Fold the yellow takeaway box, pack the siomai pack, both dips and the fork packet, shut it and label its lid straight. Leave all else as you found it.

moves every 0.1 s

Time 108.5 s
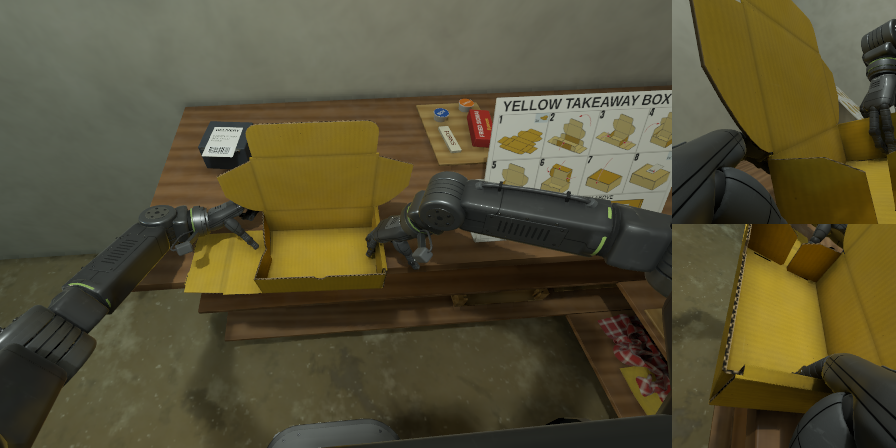C553 R530640335520597488416523549081t512489603i520589604m504586607r492534556l482533550e605575295 L463640354577564494446559439080t520507605i521409603m505410606r492467556l483468551e410601277 E495553

R502490503496499493500m498485501 Lt468512488
R502494502m498485500
R502497501498500496500m498485500r499501501 Lt468512488i501498498
hold
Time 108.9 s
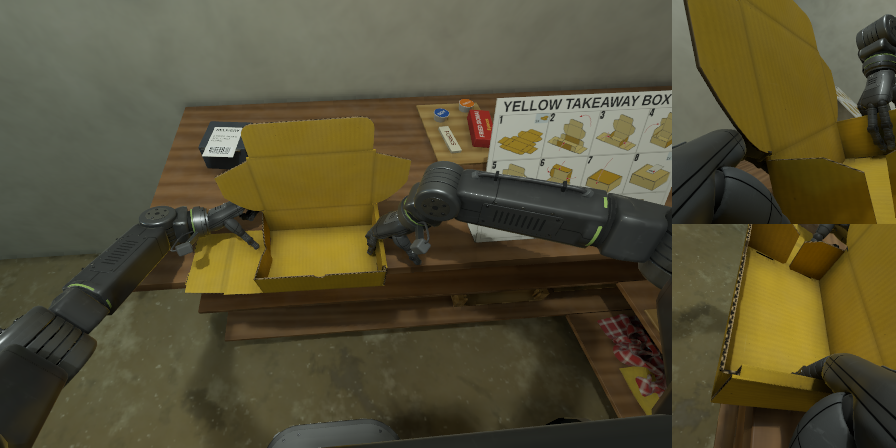C553 R531637335525596485417529547081t512489603i520589604m504588607r491535556l482533550e604573297 L463640354577563494447559439080t519506605i520408603m505410606r492467556l483468551e411601277 E495553

Rm499485500r500500501 Lt469512489
Lt471512490i502498499
Rm499485500 Lt472512490
R502503501r500501500 Lt471511490
R502506501m499486500r500500499 Lt470511490i502499499
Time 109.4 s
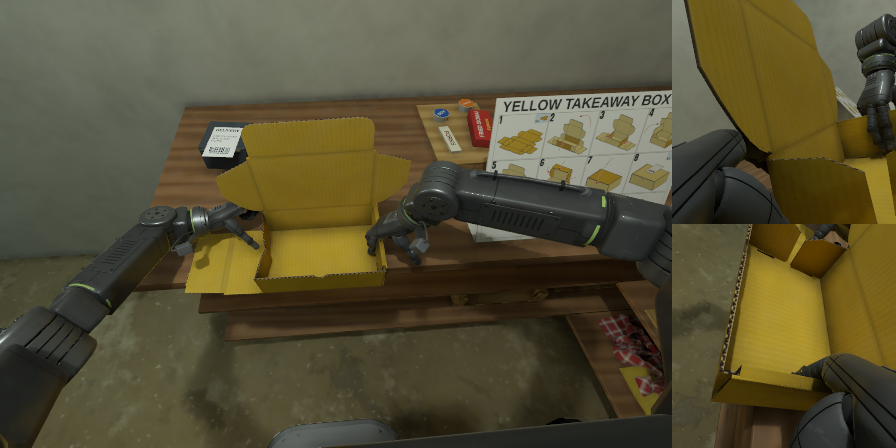C553 R531637335526595485417530547081t512489603i520589604m505589606r491534556l482533550e603573298 L463640354577564494447559439080t520506605i520409603m505410606r492467556l483468551e411601277 E495553

R502509501
R502510501 Lt471511490i501499499
R501510500m498486500
R500510500m498486500
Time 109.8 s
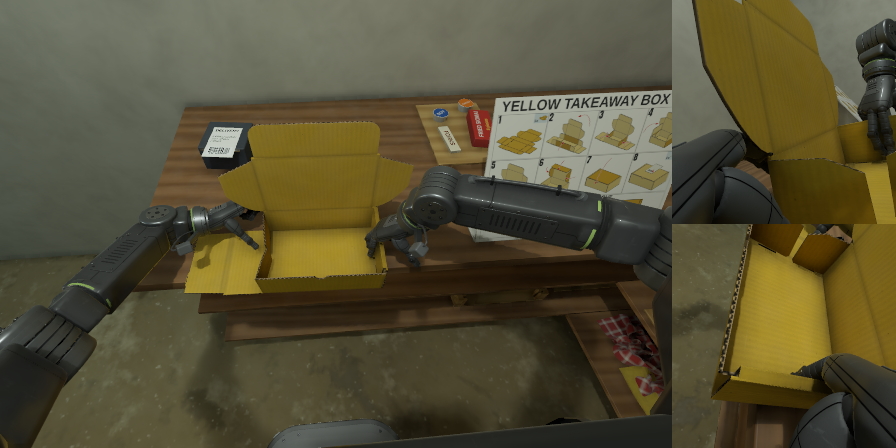C553 R531640335525596485417529547081t512489603i520589604m506589605r491533555l482532550e603575298 L463640354576564494446558439080t519507604i520409604m505410606r492467556l483468551e410601277 E495553

R500511500 Lt472510491
R500513500r500501501 Lt473510491
R500513500
R500512499m497488501r500501502 Li503499499
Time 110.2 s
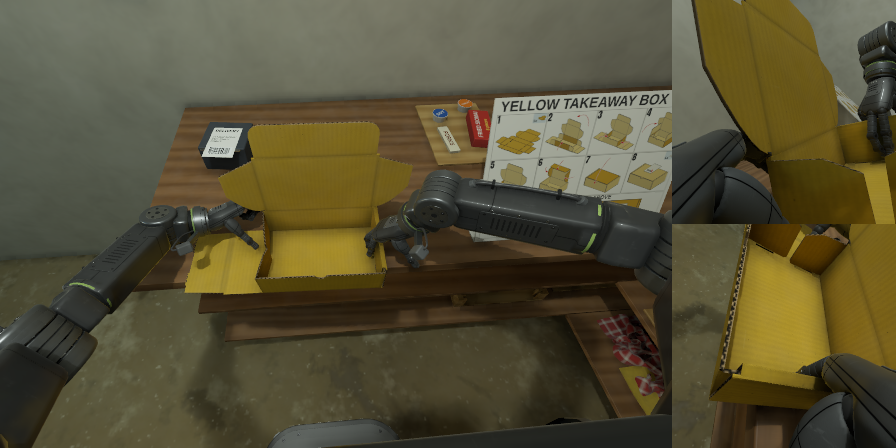C553 R530641336523596487417526548081t512489603i520589604m506588604r492533555l482532550e603575297 L462640355576564494446559439080t518507604i519409604m505410606r492467556l483468551e410601278 E495553

Rm497488502 Lt474511491i503499499
R500511499m496489502
Li503499499
Rm496490502r500502502
Li504499499
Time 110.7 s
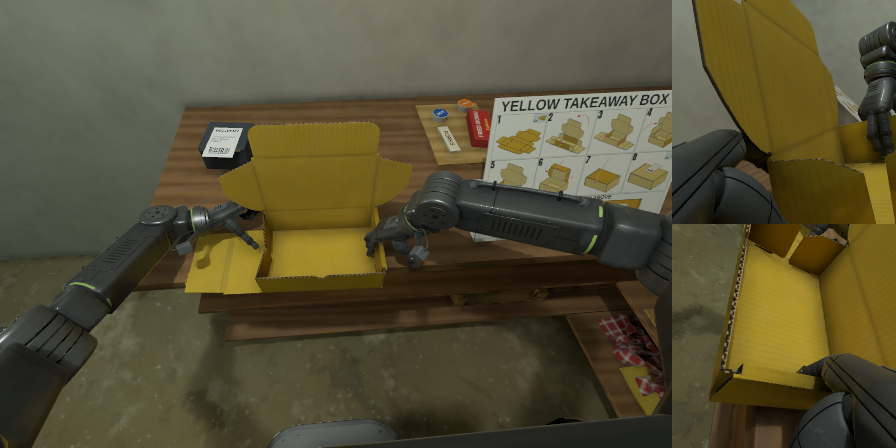C553 R530641336522597488416526549081t512489603i520589604m506588605r492533555l482532550e603576297 L462640355576564494446559439080t518507604i519409604m505410606r492467556l483468551e410601278 E495553

R500512499r500502503 Li504499499
R500513499m496491502r499502503 Li504499499
R500514499
R501515499m496491502
R501517499m496491502 Li504499499
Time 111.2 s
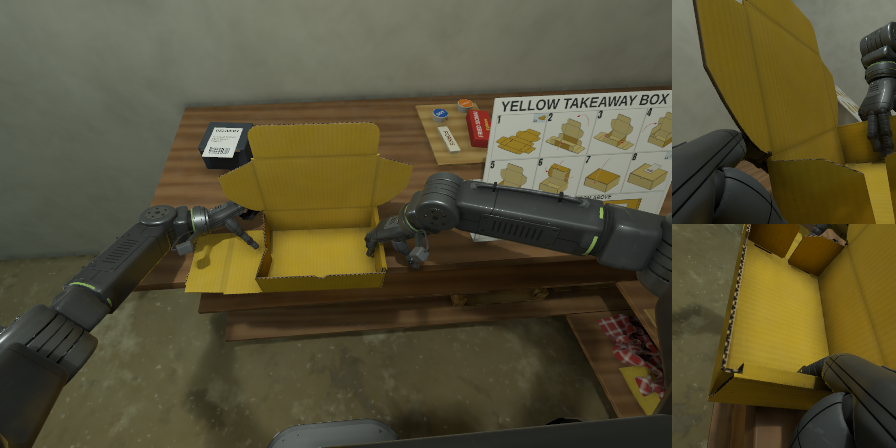C553 R530642336522597488416525549081t512489603i520589604m506588605r492534555l482533550e603576297 L462640355576564494446559439080t518507604i520409604m505410606r492467556l483468551e410601278 E495553

R501518499m496492502 Li504499499
Lt474512491i504499499
Li504499499
Rm496492501
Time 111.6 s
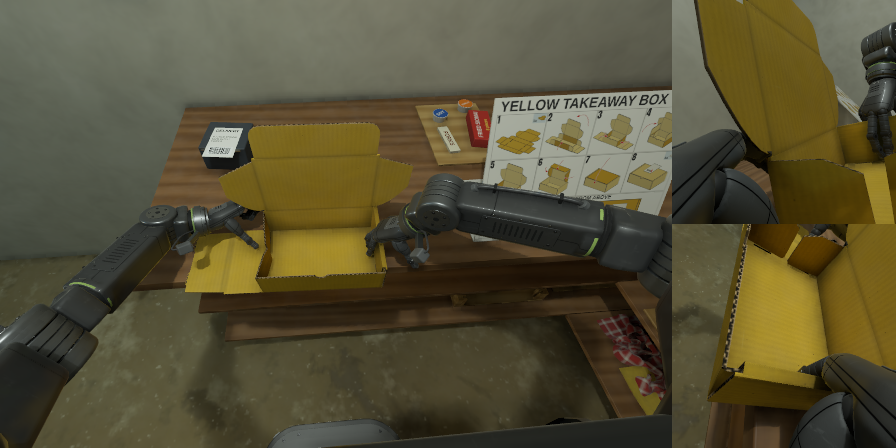C553 R530642337521597490416524549081t512489603i520589604m505588606r492534555l482533550e604576297 L462640355576564494446558439080t518507604i520409603m505410606r492467556l483468551e410601278 E495553

Lt476512491
Rm496493501 Lt475513490
Li504500499
R500517498494499496500 Lt473513489i504500499
R499517498493499500500 Lt472512489
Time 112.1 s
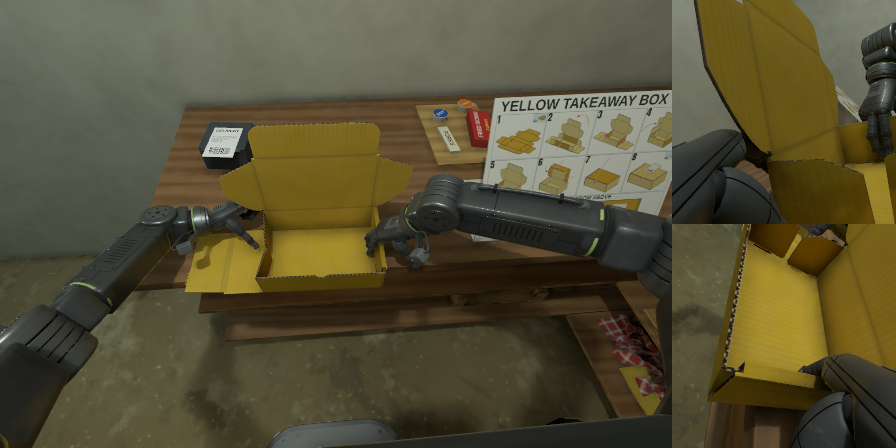C553 R530642337521597490416523549081t512489603i520589604m505588605r492534555l482533550e604576297 L463640355577564494446559439080t518507604i520409603m505410606r492467556l483468551e410601278 E495553

R498517498493499503500m496494501 Lt471511489
R497516498493498504500
R497516498494498504500
R497516498494499505500m498496502 Lt472510490i505500499
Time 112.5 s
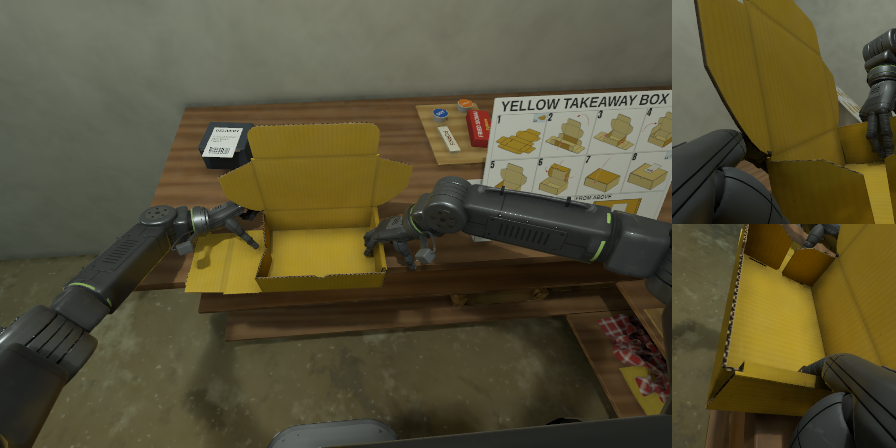C553 R529642337511599489414516548081t512489603i520589604m504587605r492534555l482533550e605577294 L462640355577564494447558439080t517508604i520409604m505410606r492467556l483468551e410601278 E495553

R496517498494499505500 Lt473510490
R496517498494499506500m499497502 Lt474510490
R497516498494499504500m499496501r499502503e496504502 Lt475511491
Li504500499
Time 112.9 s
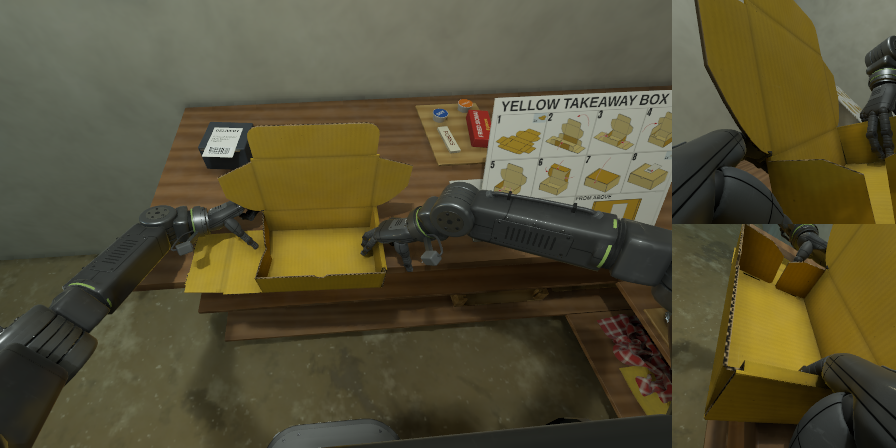C553 R528643336500599488413506549081t512489603i520589604m504590606r492534556l482533550e607578292 L462640355577564494447558439080t518508604i521409604m505410606r492467556l483468551e410601278 E495553

Lt476511491i504500499
Lt477511491
hold
Rm499495501 Lt475511491
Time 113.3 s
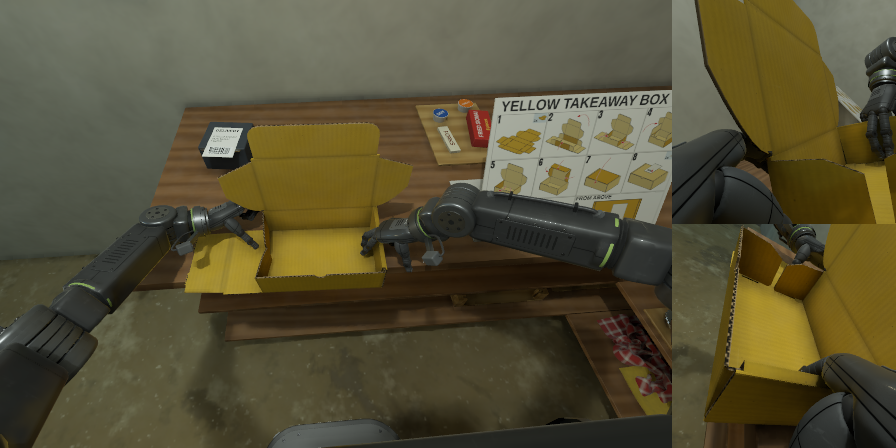C553 R528643336499599488413505549081t512489603i520589604m505590605r491534556l482533550e607577292 L462640355577564495447559439080t518508604i521409604m505410606r492467556l483468551e410601278 E495553

Rr500502502 Lt474510491i503500499
R500514499495498496500 Lt476510492
R502509499497498490500 L499508498
R506501501500498481500m498496502 L499506497t477511492
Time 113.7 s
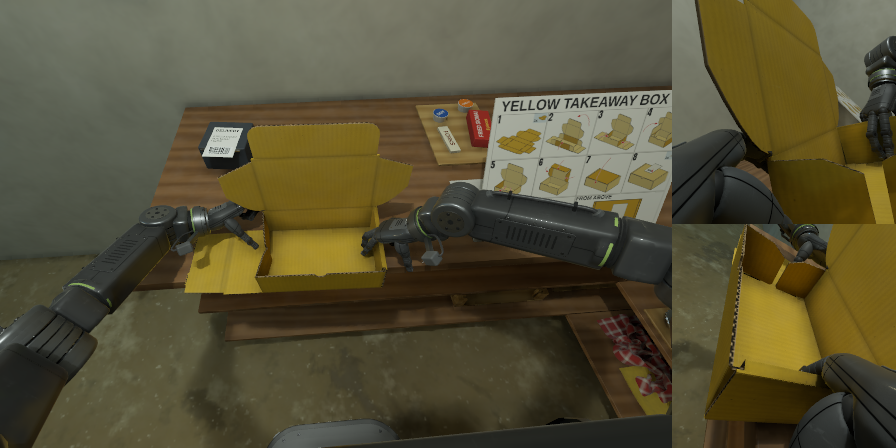C553 R528643336504599489413509548081t512489603i520589604m505590605r492534556l482533550e607577292 L462640355577564494447559439080t518507604i520409604m505410606r492467556l483468551e410601278 E495553

R508499500500497480500r499502501 L498505495
R506499498500495486500 L498505491504500500500t479511492
Rm498494502 L498505488504499500500t480512492i503500499
L499505486504498500500t483513492i503500499
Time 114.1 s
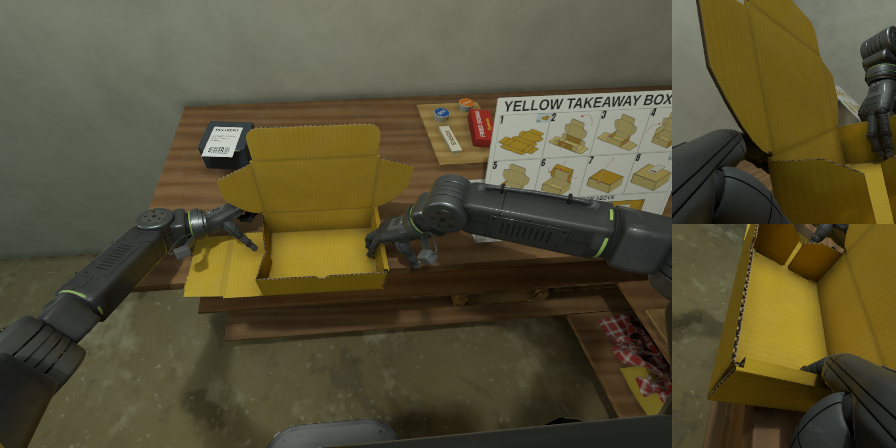C554 R531642335518598490413521545081t512489603i520589604m505591605r492535555l482533550e606575294 L462639352577564496447559439080t517507604i520409604m505410606r492467556l483468551e408601273 E495553

L499505488
R501502497499499499500r499501502 L500505491t483512492
Rm498494501 Lt485512493
Rr500500502 Lt487513493i503499499
hold
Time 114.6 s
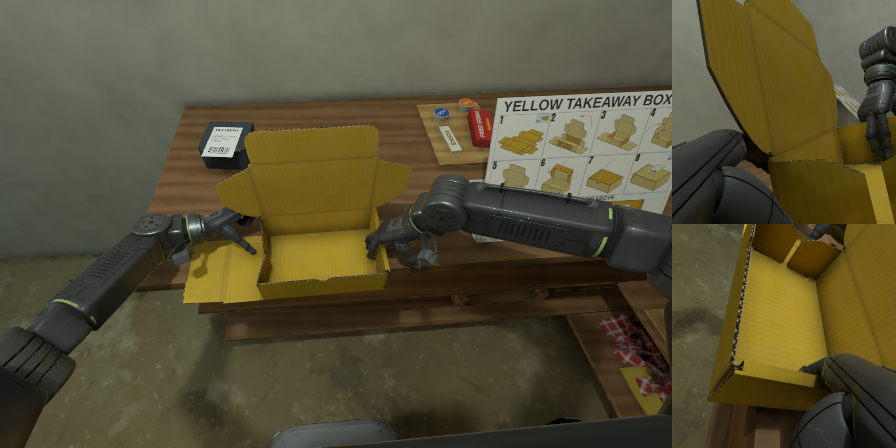C554 R531641335519598490413522544081t512489603i520589604m505589605r492534556l482533550e606575294 L462639350577564498449559438080t517508604i520410604m505410606r492467556l483468551e406602270 E495553

R501503499 Lt489513494
R501507500499499499500 L494500500501500500500i503499499
R500514503499499498500r499501501 L485492505497498501500i503499499
R500516503 L475486505490495502500t490512494
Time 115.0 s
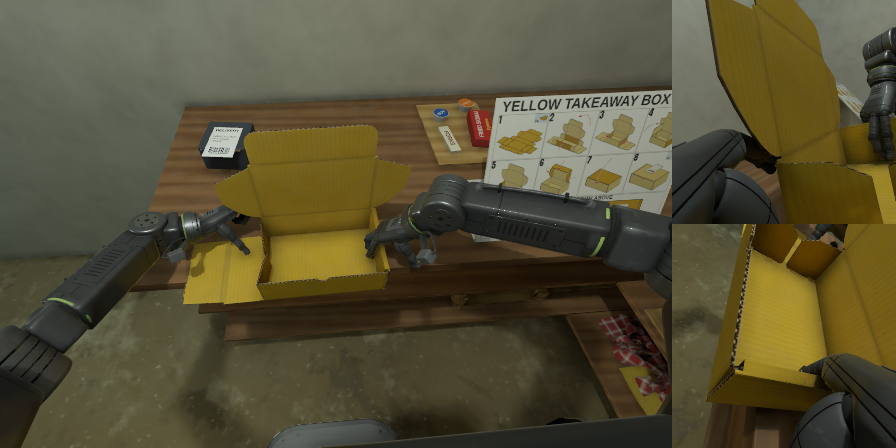C553 R531642336519598492413521544081t512489603i520589604m505589605r491533556l482533550e605575295 L459638351576565497449557435080t509517600i522412605m505410606r492467556l483468551e405601271 E495553

L468485501482491504500i500498499
L465487496476488505500t503495503i498498500
Rm497496501 L464487493473486506500t505491505
L464487491472485506500e464464485
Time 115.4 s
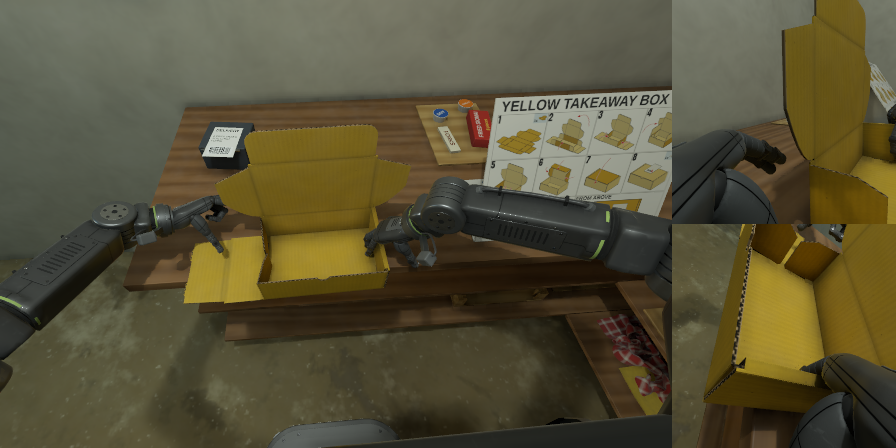C553 R530642337518598494412519544081t512489603i520589604m505589605r491533555l482533550e605576295 L448633350573567490456537418080t510515601i521411604m505410606r492467556l483468551e395593268 E495553

L464487490472485506500i499500500e468462488
Rm498497501r500502502 L469481484475488505500e470461484
L476473474479491504500e471461478
L491465466486496503500e472460470
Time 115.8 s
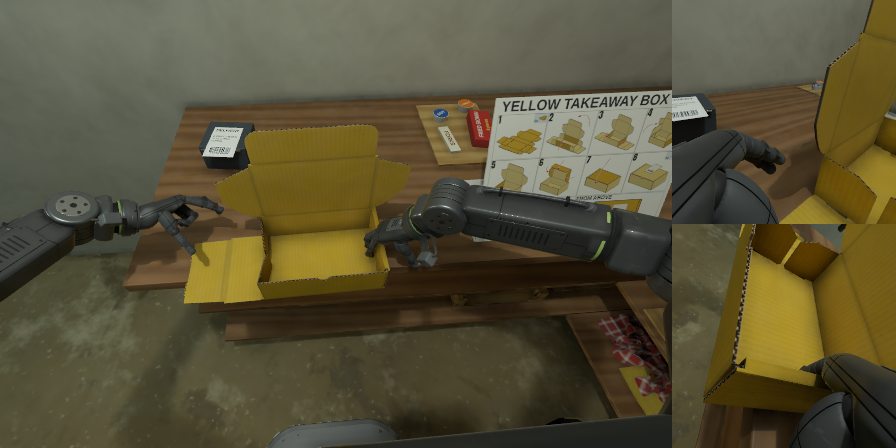C553 R531642337517598494412518544081t512489603i520589604m505589605r491533555l482533550e606576295 L437625342571567480470504405080t512511603i520411604m505410606r492467556l483468551e384580261 E495553

Rm498497501 L506460462493500502500
Rm498498501 L522465476498504502500
L533474496500505502500
L529486517500505502500
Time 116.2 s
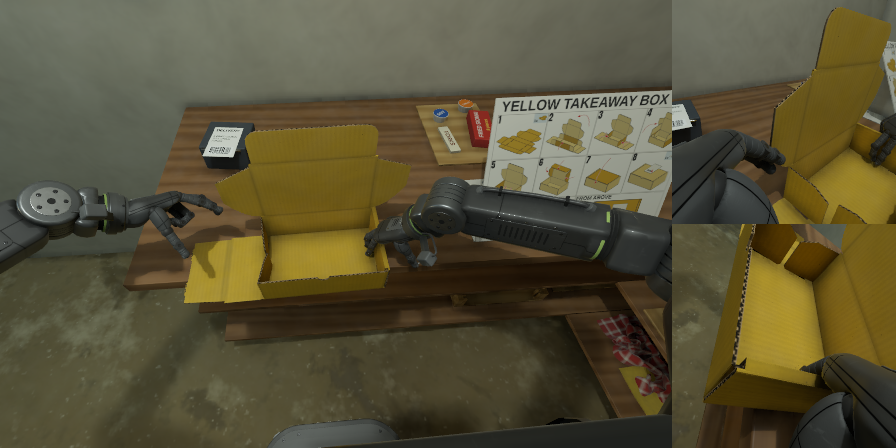C553 R531642337518598494412518544081t512489603i520589604m505590605r492533555l482533550e606576296 L442614334569569477468500405080t512511603i520411604m505410606r492467556l483468551e378570256 E495553

Rr500502503 L517494528
L504499533
L500502533
Rr499503503 L492508515m502498499
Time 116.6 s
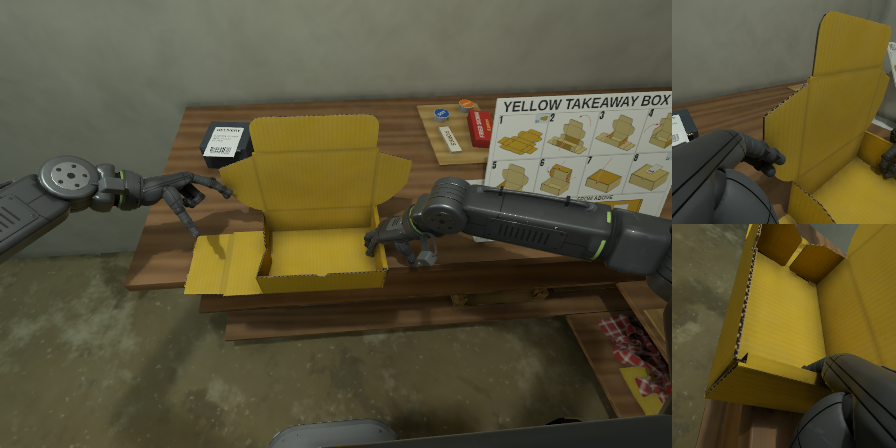C553 R531642337517598494413518545081t512489603i520589604m505591605r492533555l482533550e606576295 L445612344568569475466500406080t512511603i520411604m504412606r492467556l483468551e382573264 E495553

L481517490500502501500
L471525468501503502500m502497499
Rm499495502 L466528458500503502500m501499500
L466530457499503503500m499500500
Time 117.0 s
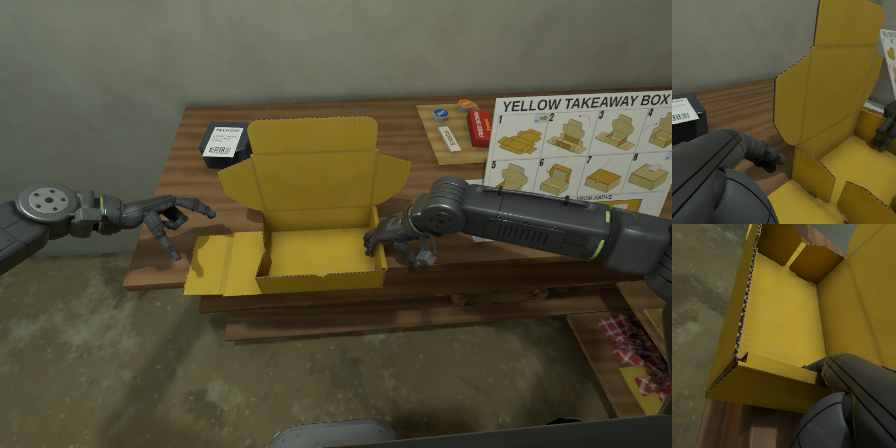C553 R531642337518598494412519545081t512489603i520589604m505592605r492534555l482533550e606576295 L435620333566571474463500407080t513511603i520411604m506410605r492467556l483468551e379573256 E495553

Rm499494502 L467532458498504504500m499501500
Rm498493502 L468534460497504505500
L468535460496504506500
Ri499500500m498493502 L468535460496503507500
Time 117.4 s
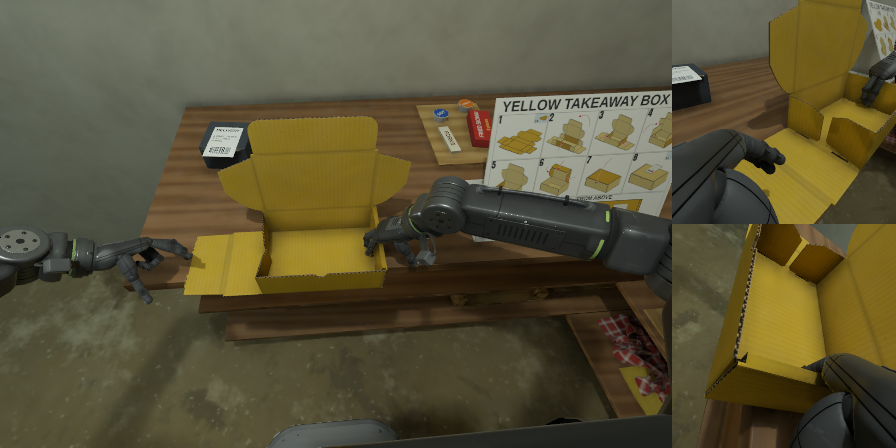C553 R530642337518598494413519545081t512489603i520589604m506591605r492534555l482533550e606576295 L424632318560574469459495409080t513511603i520411604m505410605r492467556l483468551e376570246 E495553

Rm498493502 L469535460496503507500
L476527470497503505500
Rm498493502 L487515485498502503500
hold
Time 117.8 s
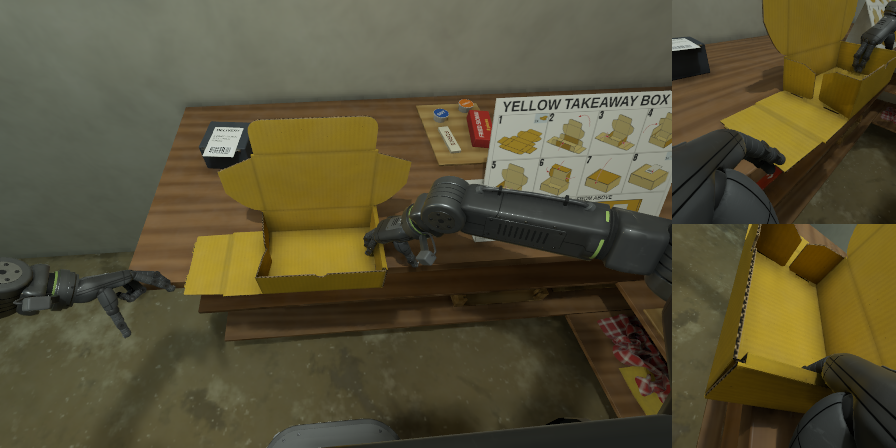C553 R531642337518598494413519545081t512489603i519589604m506590605r492534555l482533550e606576295 L416640308555576466457490410080t513511603i520411604m505410605r492467556l483468551e375567241 E495553

Rm497492501
Ri501500500
Rr500502504
Rm498494502
Rm498495502
L501501504
hold
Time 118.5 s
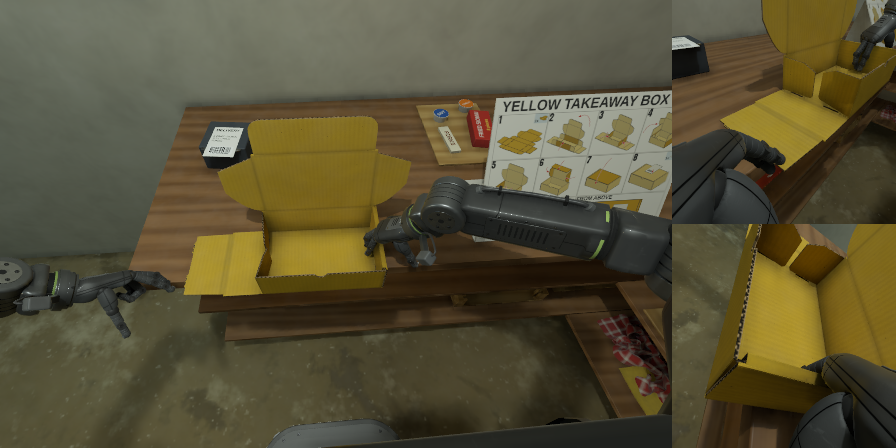C553 R530642337518598494413519545081t512489603i520589604m505589605r492533556l482533550e606576295 L416640308555576465457490410080t513511603i520411604m505410605r492467556l483468551e375567241 E495553

Rr499503503
hold
Rm498494502
hold
Ri499499500m498494502
Rm498494502r499503503
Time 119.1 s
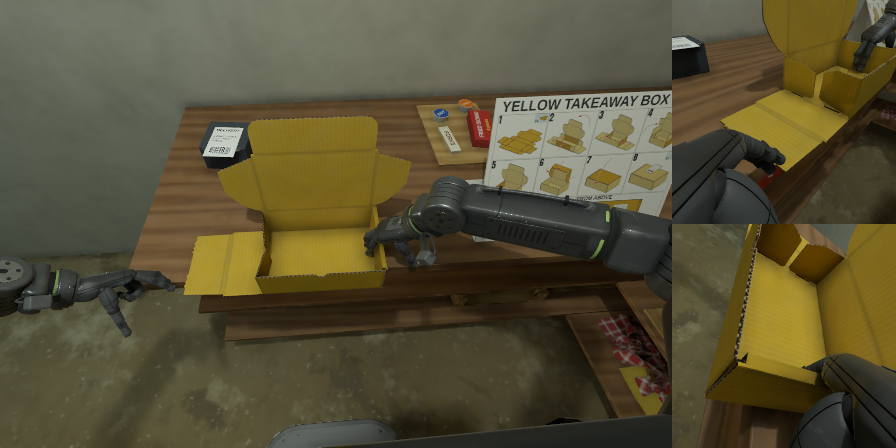C553 R530642337518598494413519545081t512489603i520588605m505590605r492534556l482533550e606576295 L416640308555576465457490410080t513511603i520411604m505410605r492467556l483468551e375567241 E495553

hold
Ri500502499
Ri500504499
Rm498493502
Ri500504498
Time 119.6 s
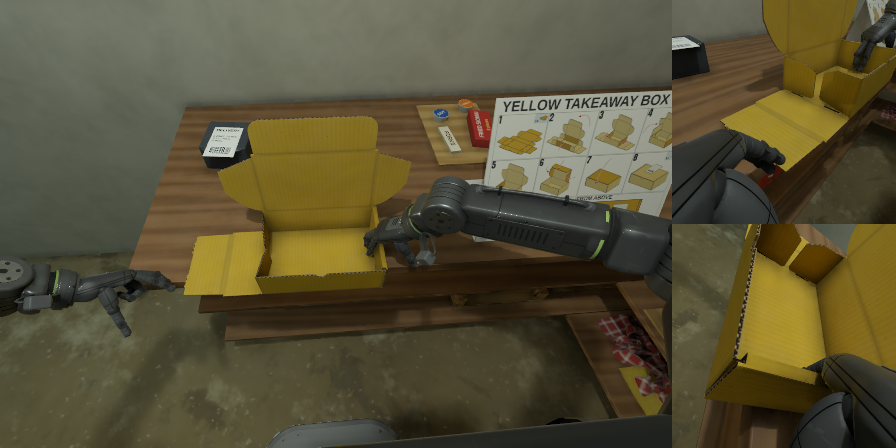C553 R530642337518598494413519545081t512489603i519588605m505590605r492534555l482533550e606576295 L416640308555576465457490410080t513511603i520411604m505410605r492467556l483468551e375567241 E495553

hold
Ri501503499
hold
Rm498492502
hold
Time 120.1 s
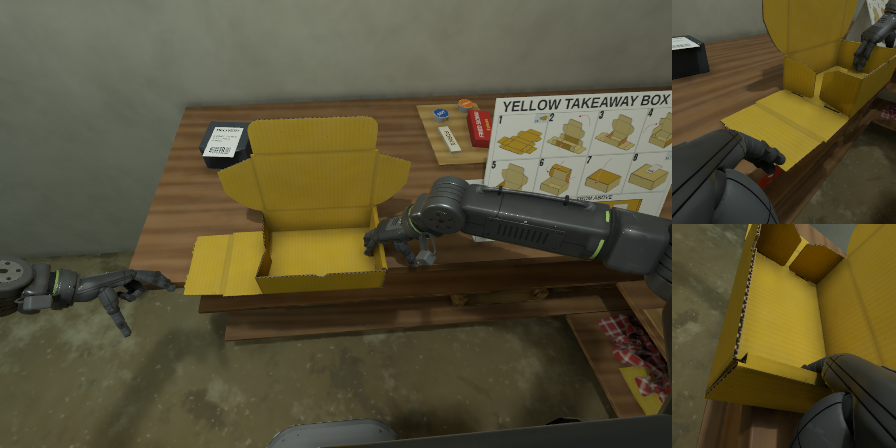C553 R530642337518598494413519545081t512489603i520592603m505590605r492534555l482533550e606576295 L416640308555576465457490410080t513511603i520411604m505410605r492467556l483468551e375567241 E495553

hold
Ri500499500
hold
Ri499499500
hold
Ri500499501
hold
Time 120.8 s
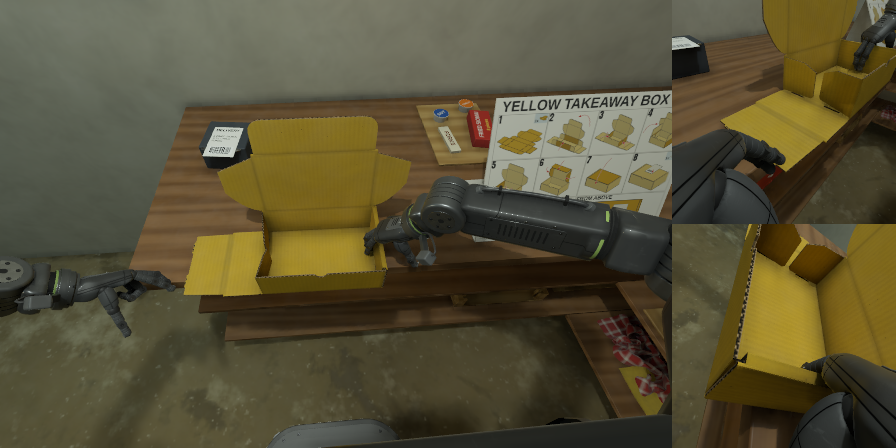C553 R530642337518598494413519545081t512489603i520590604m505590605r492534555l482533550e606576295 L416640308555576465457490410080t513511603i520411604m505410605r492467556l483468551e375567241 E495553

Rr499502504
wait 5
Rm498492501r500503503
Ri499499500
hold
Rm498495502r499503503
hold
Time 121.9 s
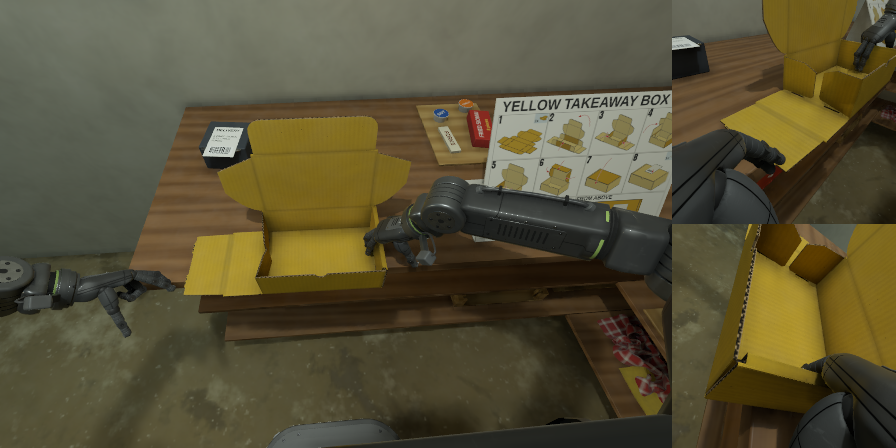C553 R530642337518598494413519545081t512489603i519588604m506589605r492534556l482533550e606576295 L416640308555576465457490410080t513511603i520411604m505410605r492467556l483468551e375567241 E495553

hold
hold
Ri501501500m497494502
hold
Rm497494502
Ri500499500
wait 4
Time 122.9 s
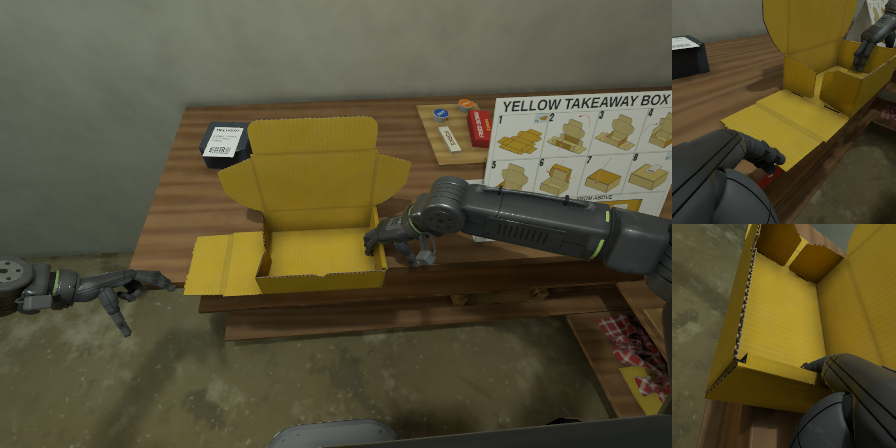C553 R530642337518598494413519545081t512489603i520589604m505590605r492534555l482533550e606576295 L416640308555576465457490410080t513511603i520411604m505410605r492467556l483468551e375567241 E495553

hold
hold
hold
hold
hold
Rm498493501
hold
hold
hold
hold
hold
Rm498495502
hold
hold
hold
Rm498494502
hold
hold
hold
hold
hold
Rm498493502r500502503
hold
hold
hold
Rm498493502
hold
Rr499502502
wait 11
Rr499503503
hold
hold
hold
Rm497493502r499502503
hold
hold
hold
hold
hold
Rm497492502
hold
hold
Rr500502504
hold
hold
hold
Rr499503503
hold
L502500503
R503514497495498496500m498493501 L510490513500499498500
R503514494495496496500 L521476526501498496500e501500510
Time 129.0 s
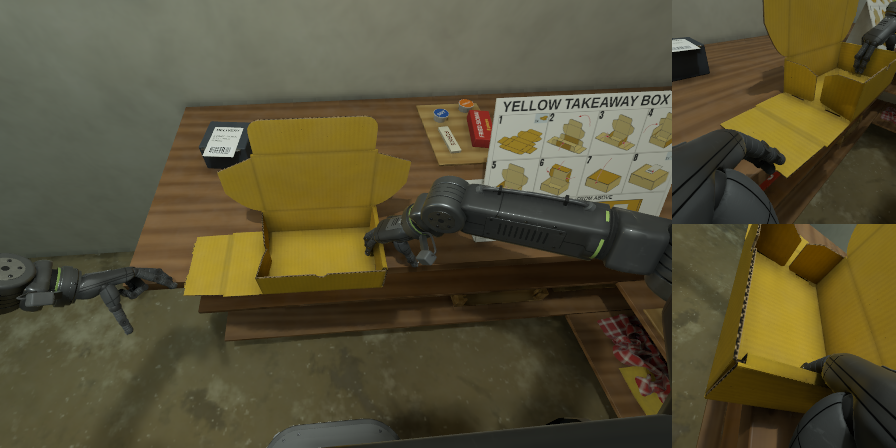C553 R531642337518598494412519544081t512489603i520589604m505589605r492534556l482533550e606576295 L418638310556575466458490410080t513511603i520411604m505410605r492467556l483468551e375568241 E495553

R503514493r499503503 L529465536502497494500e502501515
Rm498494502 L533461539503497494500
Rr499503502 L534461539503497493500
L534460539503497493500
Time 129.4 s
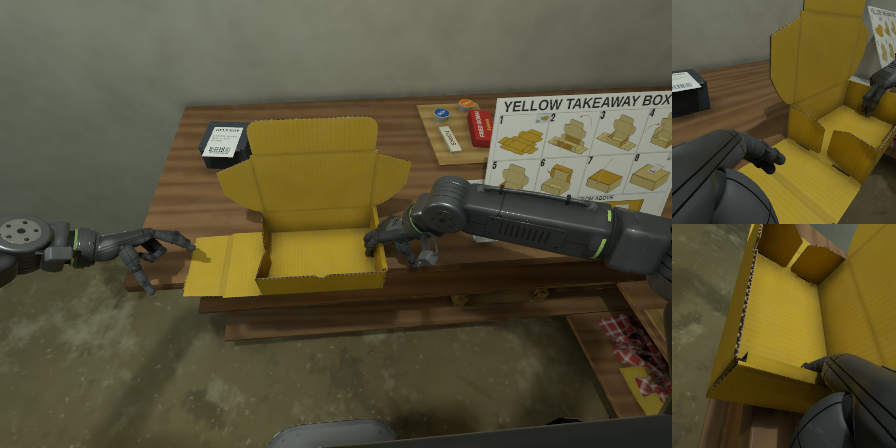C553 R531642336518598493412519543081t512489603i520589604m505590605r492534556l482533550e606575294 L427627321562573469460495408080t513511603i520411604m505410605r492467556l483468551e376569247 E495553

L537463539502498494500
Rr499502503 L540466538502498496500
L539473537
Rr499501503 L533479537
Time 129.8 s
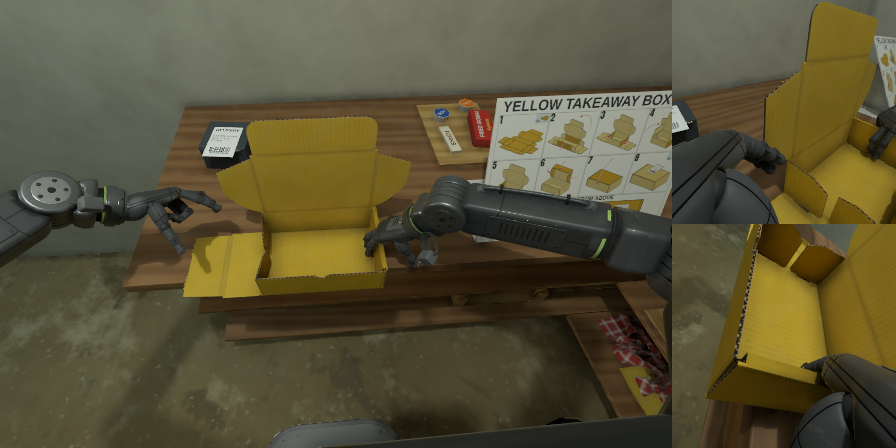C553 R531642336518598493412519543081t512489603i520589604m505590605r492534556l482533550e606575294 L442614337566570472462500408080t513511603i520411604m505410605r492467556l483468551e380572257 E495553

L522488537
Ri499499500 L511494536
Ri499498501m498493503 L505499534e517505530
Ri499497501 L502501532m502497500
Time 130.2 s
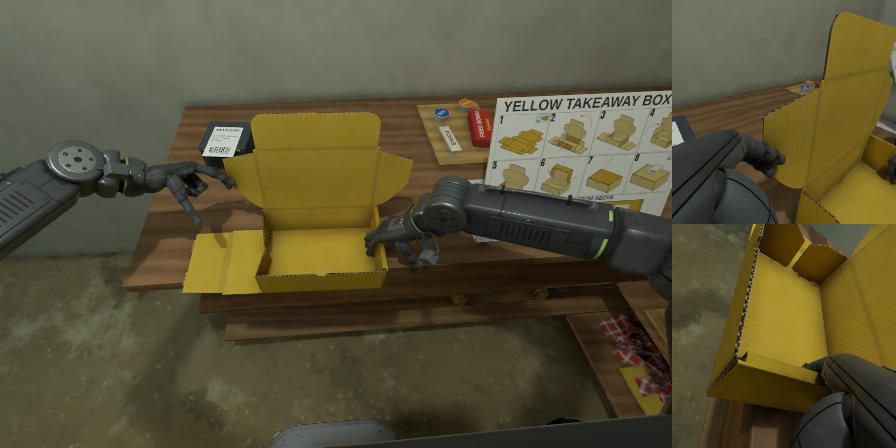C553 R531642336517598493412519544081t512489603i519588604m505591605r492534556l482533550e606575294 L446611349567569473462500407080t513511603i520411604m504413605r492467556l483468551e386575268 E495553

R501514494496497495500i500496501 L493506512m503497500
Ri500496501m499491502 L483513485501502501500m503496499
R502514494i500497501 L475519463m502495499
Ri500497501 L472521455500503502500
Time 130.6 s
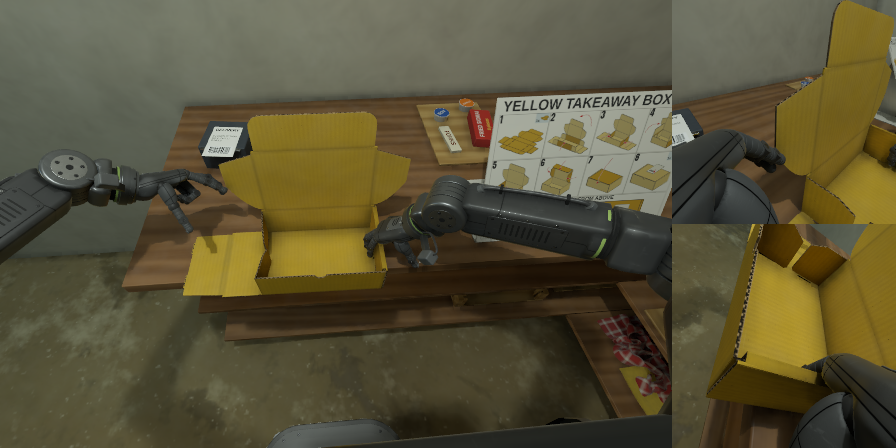C553 R530642336518598493412519543081t512489603i519584606m506590605r492534556l482533550e606575294 L440616344566570472461500408080t513511603i520411604m507409605r492467556l483468551e385575266 E495553

L472523454m499500500
Ri500498500 L472526456499503503500
Rm497492502 L472529457498502504500m499502500
L471530458497502505500
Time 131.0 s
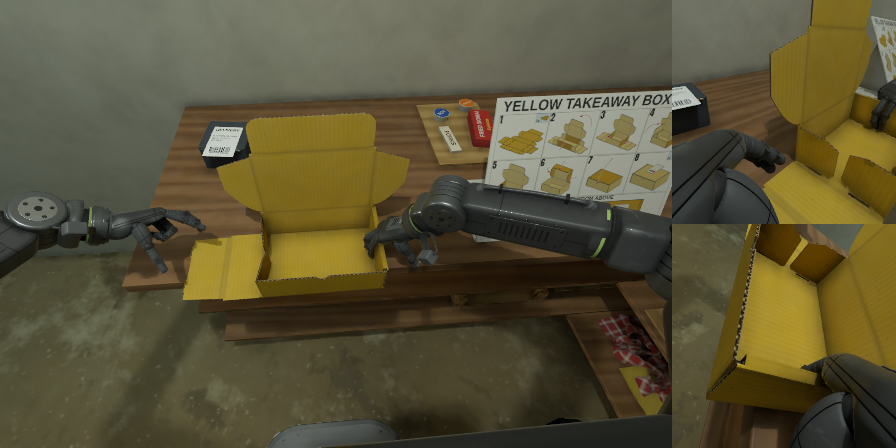C553 R531642336518598493412519543081t512489603i519581606m506589605r492534556l482533550e606575295 L429625329562572470459498409080t512511603i520411604m506410605r492467556l483468551e379573253 E495553

L471531459497501505500
L472531460497502506500
Ri500499500 L472530460497502506500
Rr500502502 L473529461497502506500
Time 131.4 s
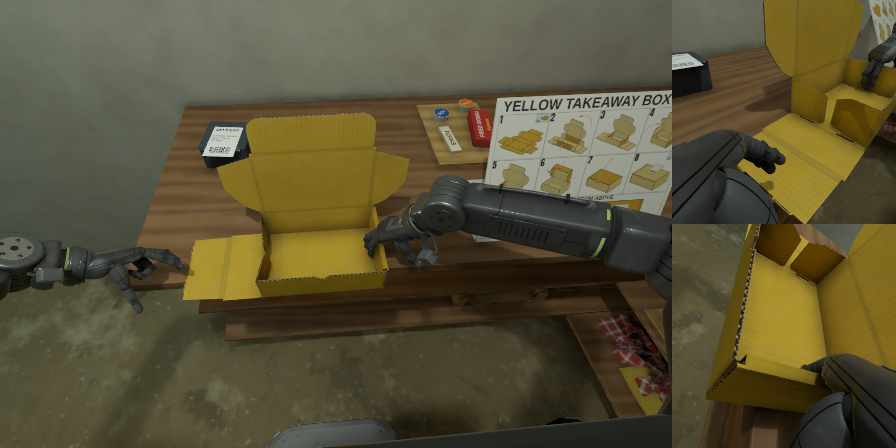C553 R531642336518598493412519543081t512489603i519581606m506589605r492534556l482533550e606575295 L419636314557575467458492410080t512511603i520411604m505410605r492467556l483468551e376570244 E495553

Ri500498501m497493502 L479522471
L489512484
hold
Rm498493502
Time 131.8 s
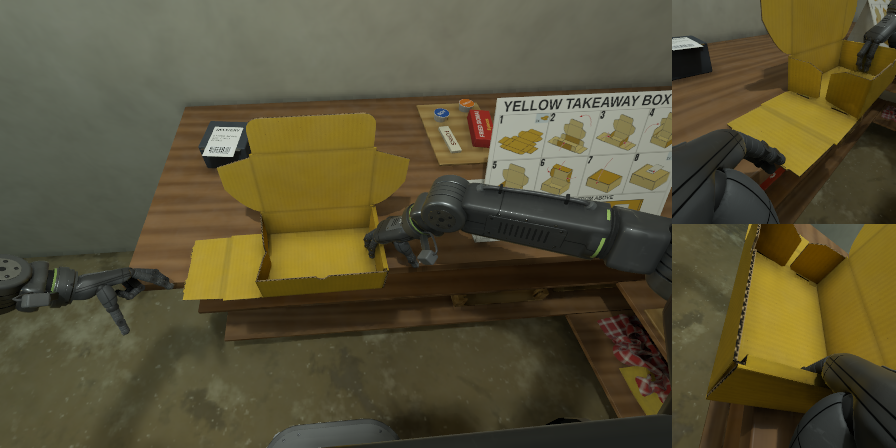C553 R531642336518598493412519543081t512489603i519580607m505589605r492534556l482533550e606575295 L415640309555576466457490410080t512511603i520411604m505410605r492467556l483468551e375568241 E495553

hold
Ri499500500r499501502
Ri500501500
Ri500501499m499493502r498501502
Ri500501499 L502499499
Ri500501499
Rr499502502 L501499499
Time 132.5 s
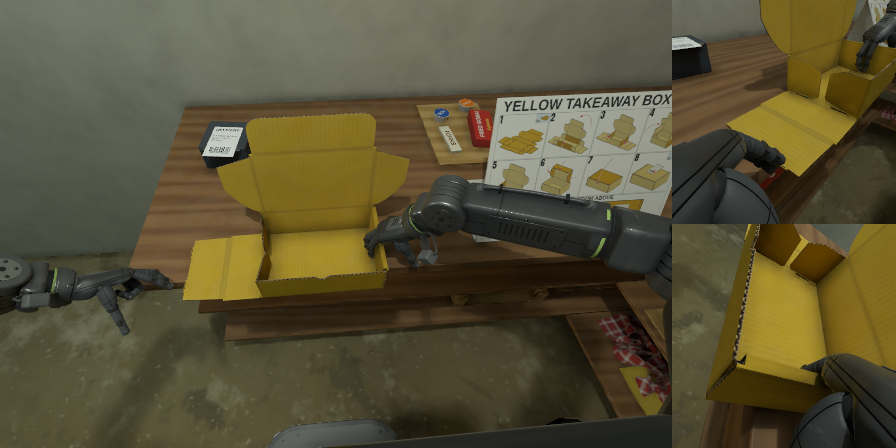C553 R531642336518598493412519543081t512489603i519581606m506590605r491534556l482533550e606575295 L415640308555576465457490410080t512511603i520411604m505410605r492467556l483468551e375568241 E495553

hold
hold
Ri500499501 L500520499498499496500e504513508
Ri500498501m497493501 L503540498496499492500
